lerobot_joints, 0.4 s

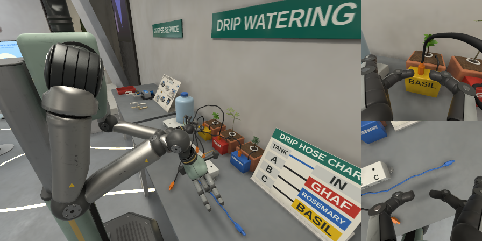R joints -22 8 -2 134 45 -86 68, 399 -333 937, 43 -13 -89, -29 -96 0, 28, tips 0 -23 129, 23 103 129, 0 22 130, -23 102 129. L joints 2 -6 -24 74 34 8 93, 655 125 905, 98 17 -9, 17 -99 0, 27, tips 0 23 129, 23 -94 136, 0 -22 131, -23 -94 136. Torso joints 861. Base. Camera 115 -714 1452, 38 80 -46, 90 -44 -3
{"right_j1.pos": -21.8, "right_j2.pos": 8.5, "right_j3.pos": -1.6, "right_j4.pos": 133.8, "right_j5.pos": 44.5, "right_j6.pos": -85.8, "right_j7.pos": 68.3, "right_grip.pos": 22, "right_thumb_x.pos": 0.0, "right_thumb_y.pos": -23.3, "right_thumb_z.pos": 128.7, "right_index_x.pos": 23.0, "right_index_y.pos": 102.7, "right_index_z.pos": 128.9, "right_middle_x.pos": 0.0, "right_middle_y.pos": 22.1, "right_middle_z.pos": 130.2, "right_ring_x.pos": -23.0, "right_ring_y.pos": 102.4, "right_ring_z.pos": 128.9, "left_j1.pos": 1.6, "left_j2.pos": -5.6, "left_j3.pos": -23.8, "left_j4.pos": 73.9, "left_j5.pos": 34.2, "left_j6.pos": 7.9, "left_j7.pos": 93.4, "left_grip.pos": 22, "left_thumb_x.pos": 0.0, "left_thumb_y.pos": 23.2, "left_thumb_z.pos": 128.9, "left_index_x.pos": 23.0, "left_index_y.pos": -93.6, "left_index_z.pos": 136.4, "left_middle_x.pos": 0.0, "left_middle_y.pos": -21.9, "left_middle_z.pos": 130.6, "left_ring_x.pos": -23.0, "left_ring_y.pos": -94.0, "left_ring_z.pos": 136.1, "t1.pos": 860.9, "forward.pos": 0.0, "left.pos": 0.0, "turn_left.pos": 0.0}

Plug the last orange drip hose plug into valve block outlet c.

{"right_j1.pos": -21.7, "right_j2.pos": 8.5, "right_j3.pos": -1.7, "right_j4.pos": 133.7, "right_j5.pos": 44.5, "right_j6.pos": -85.8, "right_j7.pos": 68.3, "right_grip.pos": 22, "right_thumb_x.pos": 0.0, "right_thumb_y.pos": -23.3, "right_thumb_z.pos": 128.8, "right_index_x.pos": 23.0, "right_index_y.pos": 102.7, "right_index_z.pos": 128.9, "right_middle_x.pos": 0.0, "right_middle_y.pos": 22.1, "right_middle_z.pos": 130.3, "right_ring_x.pos": -23.0, "right_ring_y.pos": 102.1, "right_ring_z.pos": 129.4, "left_j1.pos": -1.1, "left_j2.pos": -5.3, "left_j3.pos": -24.8, "left_j4.pos": 78.2, "left_j5.pos": 34.9, "left_j6.pos": 6.9, "left_j7.pos": 91.9, "left_grip.pos": 22, "left_thumb_x.pos": 0.0, "left_thumb_y.pos": 23.5, "left_thumb_z.pos": 129.1, "left_index_x.pos": 23.0, "left_index_y.pos": -101.8, "left_index_z.pos": 129.1, "left_middle_x.pos": 0.0, "left_middle_y.pos": -23.0, "left_middle_z.pos": 130.8, "left_ring_x.pos": -23.0, "left_ring_y.pos": -102.7, "left_ring_z.pos": 129.3, "t1.pos": 860.9, "forward.pos": 0.0, "left.pos": 0.1, "turn_left.pos": 0.0}
